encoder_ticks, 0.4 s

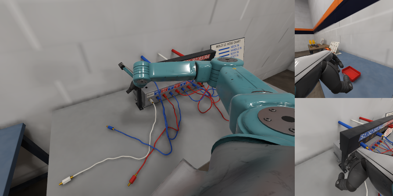R joints 74 61 -79 108 43 -79 140, 548 -340 1032, 46 34 -82, 26 -93 -24, 14, tips 17 26 107, 18 68 107, 6 43 74. L joints -32 38 38 134 22 -50 79, 394 475 1063, 67 -21 -71, -52 -81 -25, 17, tips 17 -25 106, 17 -70 107, 6 -44 74. Torso joints 386. Base. Head -42 42. Camera 106 -56 1449, 55 -50 -67, -67 -74 0
2893,2745,1145,3279,2534,1154,3641,14,17,26,107,18,68,107,6,43,74,1682,2484,2479,3575,2300,1478,2945,17,17,-25,106,17,-70,107,6,-44,74,386,0,0,2048,1572,2527

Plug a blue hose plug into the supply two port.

2852,2593,1065,3236,2340,1144,3692,15,17,26,107,18,68,107,6,43,74,1682,2483,2477,3574,2299,1480,2945,17,17,-25,106,17,-70,108,6,-43,74,387,0,0,2048,1573,2527
